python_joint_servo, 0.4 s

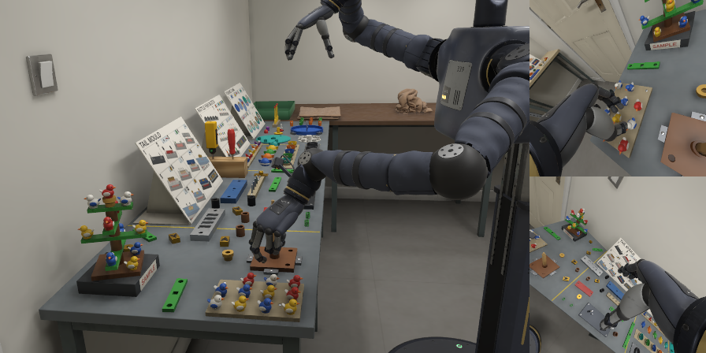R joints 116 53 -75 119 87 -98 64, 458 -196 1301, 0 0 -100, 100 0 0, 96, tips 15 -12 123, 21 106 124, 4 106 125, -13 107 122, -28 104 102. L joints 58 39 -77 92 28 -77 95, 614 221 898, 7 -10 -99, -81 -58 0, 25, tips 15 -27 124, 24 -67 125, 6 -67 125, -10 -40 66, -21 -39 60. Torso joints 771. Base. Camera 651 1128 1374, -4 -95 -31, -100 5 -3
right.servo_j([2.024, 0.931, -1.312, 2.068, 1.519, -1.716, 1.118])
right.gripper.move(0.096)
right.move_thumb(0.015, -0.012, 0.123)
right.move_index(0.021, 0.106, 0.124)
right.move_middle(0.004, 0.106, 0.125)
right.move_ring(-0.013, 0.107, 0.122)
right.move_little(-0.028, 0.104, 0.102)
left.servo_j([1.018, 0.686, -1.342, 1.600, 0.490, -1.343, 1.666])
left.gripper.move(0.025)
left.move_thumb(0.015, -0.027, 0.124)
left.move_index(0.024, -0.067, 0.125)
left.move_middle(0.006, -0.067, 0.125)
left.move_ring(-0.010, -0.040, 0.066)
left.move_little(-0.021, -0.039, 0.060)
torso.move(0.771)
base.move(0.000, 0.000, 0.000)

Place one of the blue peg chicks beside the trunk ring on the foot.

left.servo_j([1.044, 0.650, -1.329, 1.432, 0.525, -1.494, 1.767])
left.gripper.move(0.026)
left.move_middle(0.006, -0.068, 0.125)
left.move_little(-0.021, -0.039, 0.059)
